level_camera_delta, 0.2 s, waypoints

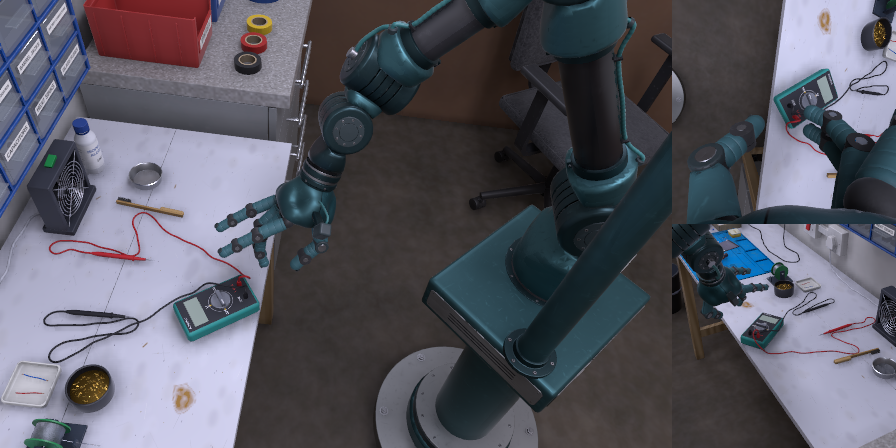R -21 755 536, -33 87 -36, -92 -39 -9, 39, tips 0 -30 144, 35 102 129, 12 28 147, -12 28 146, -35 102 129. Camera 1654, 7 77 63, 100 -9 0

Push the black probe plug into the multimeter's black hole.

done
